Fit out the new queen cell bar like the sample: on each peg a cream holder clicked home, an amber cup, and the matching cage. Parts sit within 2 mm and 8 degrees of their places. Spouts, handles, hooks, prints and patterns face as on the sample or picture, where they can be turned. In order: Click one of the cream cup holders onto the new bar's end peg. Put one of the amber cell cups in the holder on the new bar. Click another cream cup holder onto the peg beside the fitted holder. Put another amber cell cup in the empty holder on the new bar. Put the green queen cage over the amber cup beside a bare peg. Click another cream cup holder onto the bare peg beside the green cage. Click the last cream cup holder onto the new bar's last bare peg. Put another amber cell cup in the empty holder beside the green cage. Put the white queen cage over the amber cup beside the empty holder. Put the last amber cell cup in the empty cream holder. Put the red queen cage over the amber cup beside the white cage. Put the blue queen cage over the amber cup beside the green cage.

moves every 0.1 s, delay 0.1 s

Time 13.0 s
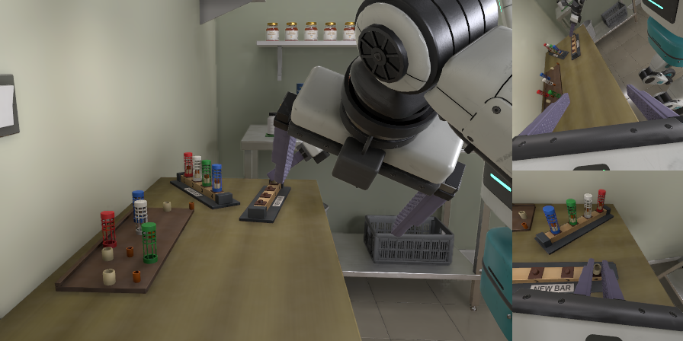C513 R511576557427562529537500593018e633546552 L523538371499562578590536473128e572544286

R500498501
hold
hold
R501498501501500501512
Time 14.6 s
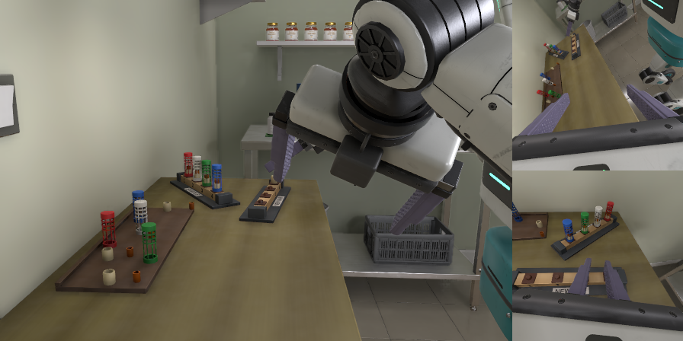C513 R508567546426561528535500594030e626546551 L523538372499562578590536473128e572543286

R479498450500492500500
R479499449500493500500
R479499450500494500500
R479499451500494500500e461504486
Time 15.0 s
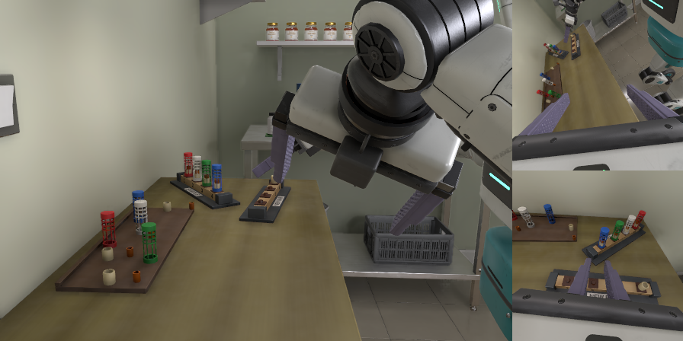C513 R500566524424562519524499597030e610551548 L523538372499562578590535473128e572543286

R479499451500493500500e464503485
R479498451500493500500e465502483
R479498450499493500500
R479498450499494500500
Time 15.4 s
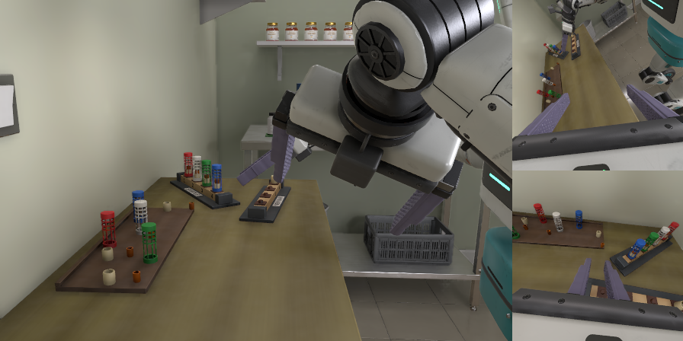C513 R490565502422562512514499599030e594553541 L523538372499562578590536473128e572543286

R479499451500494500500
R479498451500493501500
R479499450500493501500
R479498450500494500500
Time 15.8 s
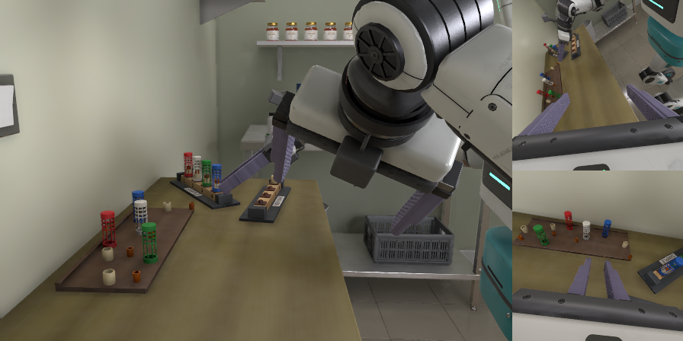C513 R481564480422562504504500600030e578553530 L523538372499562578590535473128e572543286

R479498450500494500500
R480498451500493501500
R480498451500493501500
R480498451499493500500
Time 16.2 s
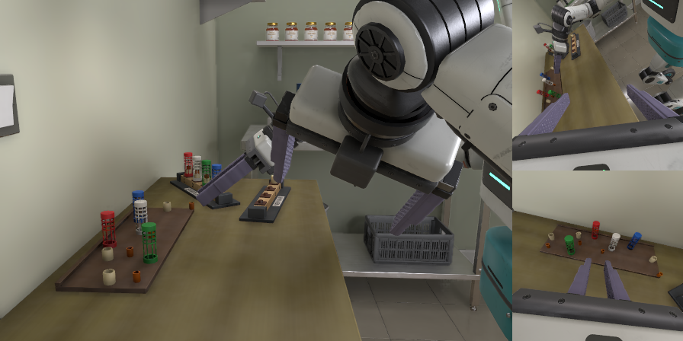C513 R472564458422562496495499600030e566552516 L523538372499562578590536473128e572543286

R479499450499493500500
R479501451500492501500
R478504451500491501500
R478511455500493500500
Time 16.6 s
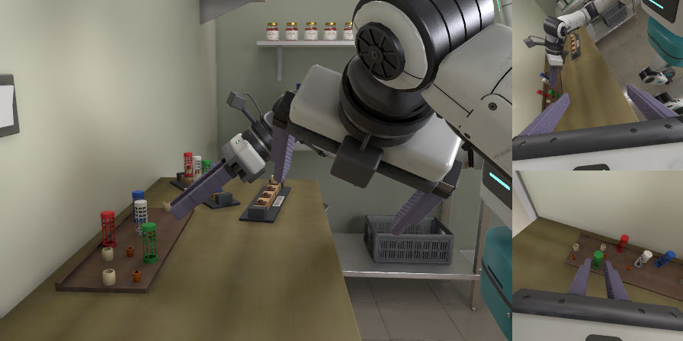C513 R463563436423562488484499599030e558549500 L523538372499562578590536473128e572543286

R478522461500496500500
R480529472
R484533485499500501500
R489530495
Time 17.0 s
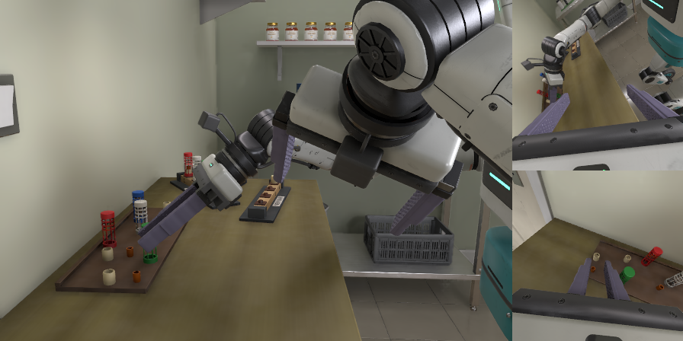C513 R453572419424563483477499597030e554550484 L523538372499562578590536473128e572543286

R493523499
R495513500
hold
R500501500
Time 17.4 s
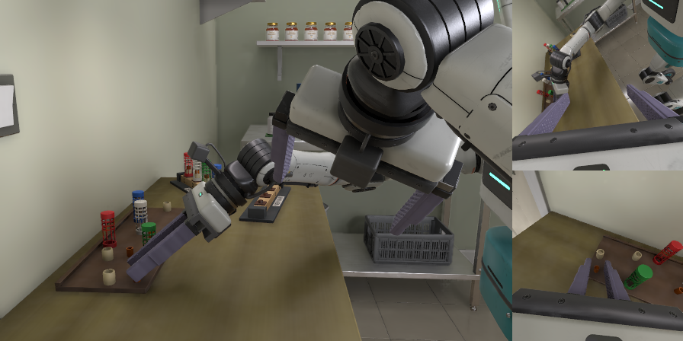C513 R450582418423562482478500597030e555554481 L523538372499562578590536473128e572543286

hold
hold
R500499500
R500498500500500500477
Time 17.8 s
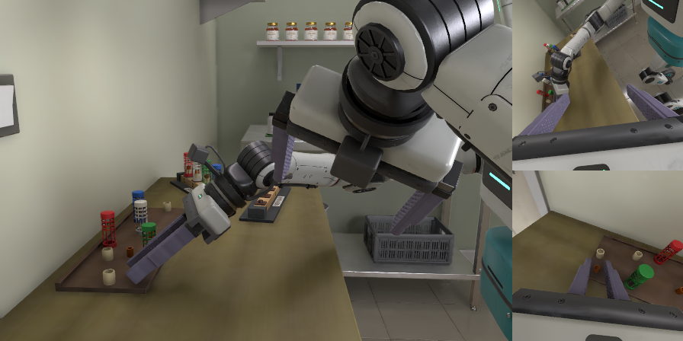C513 R450582417423562482478500597030e555554481 L523538372499562578590536473128e572543286

hold
hold
hold
hold
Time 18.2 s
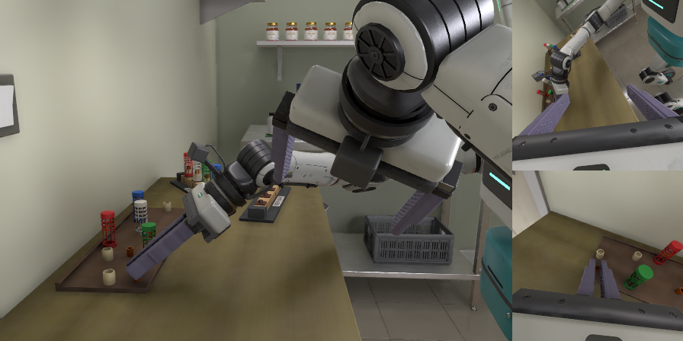C513 R450582418423562482478500597011e555554481 L523538372499562578590536473128e572543286

hold
R500498500
R500489500
R501478501
R503465506
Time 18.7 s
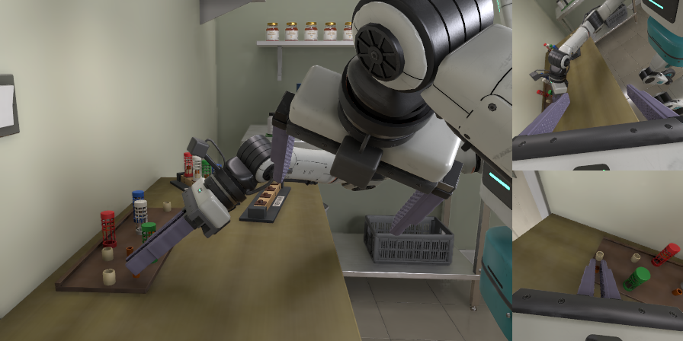C513 R450577418423562482477500597011e554552481 L523538372499562578590536473128e572543286

R506458514
R512462527500502500500
R517472539500505500500
R520485547500507500500
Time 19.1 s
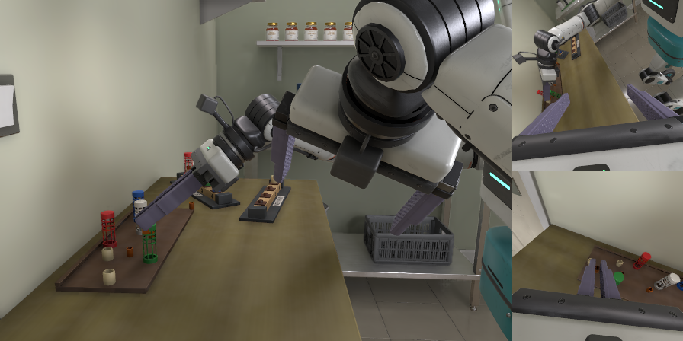C513 R454562426423561484480500598011e554546486 L523538372499562578590536473128e572543286

R522496551500508499500
R522502553500508499500
R522502553500507499500
R523503553500507499500
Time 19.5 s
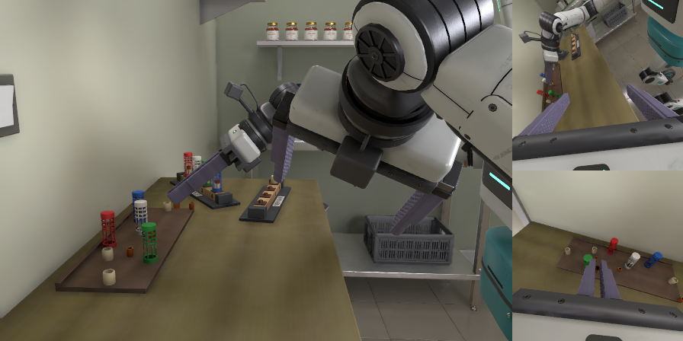C513 R463559448421561493491500600011e559547504 L523538372499562578590536473128e572543286

R523503553500507499500
R522503553500507500500
R522503552500506500500
R523503552500507499500
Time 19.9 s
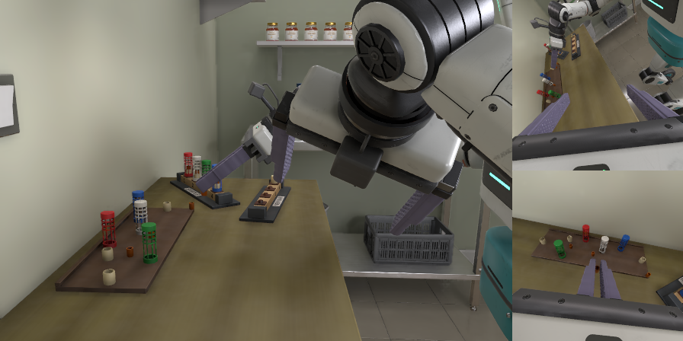C513 R473560471421561500500500600011e569550521 L523538372499562578590536473128e572543286

R523503553500507499500
R522502552500507499500
R522502552500507499500
R523501552500506500500
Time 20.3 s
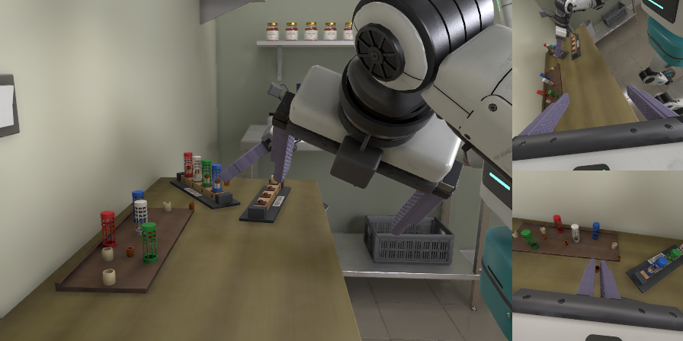C513 R484561497422562509512500599011e587552537 L523538372499562578590536473128e572543286

R523501552501506500500
R522501552501507500500e537494520
R522502552500507500500
R523502552500507499500
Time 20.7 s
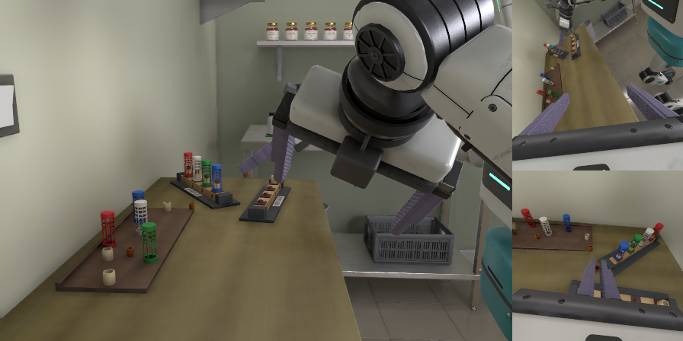C513 R494562520423561517521500598011e604550546 L523538372499562578590536473128e572543286

R523501552500507499500
R522502552500509500500
R523503552500510500500
R522507549500507500500
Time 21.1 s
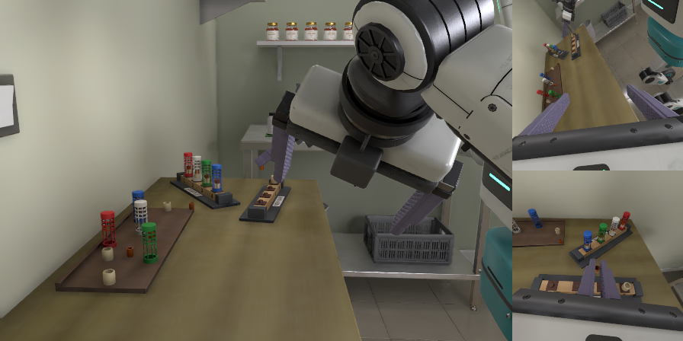C513 R504562543426562526534500594011e620548551 L523538372499562578590536473128e572543286

R519510544500504500500
R513514531
R508515517
R503510507
